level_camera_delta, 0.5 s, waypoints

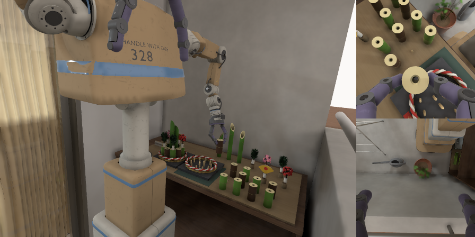R -34 -36 310, 0 100 0, 59 0 81, 126, tips 0 -74 146, 0 74 147. L 250 359 1014, 15 88 -44, -94 0 -33, 29, tips 0 23 146, 0 -23 146. Base. Camera 560, 1 23 97, 100 -5 0

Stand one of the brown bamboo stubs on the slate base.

R500500501500500500500 L469522564500500499485t500491498i500512496 B500500500
